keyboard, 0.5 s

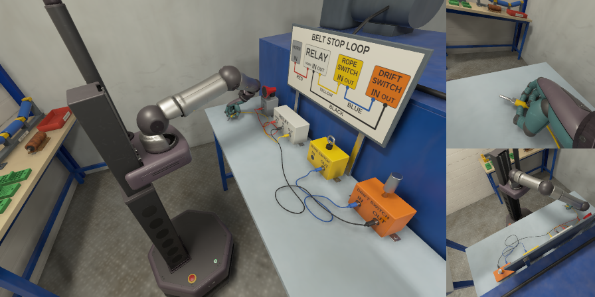R -20 644 1093, -19 93 -31, -85 0 52, 1, tips 18 35 105, 19 57 107, 7 43 70, -10 40 63, -21 40 57. Base. Camera 652, -7 62 78, 99 11 0

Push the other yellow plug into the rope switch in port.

> d33 r34 s63 e30 x1 thumb 0 -7 4 index -1 6 4 middle 0 0 -4 ring 0 1 -4 little 0 0 -3
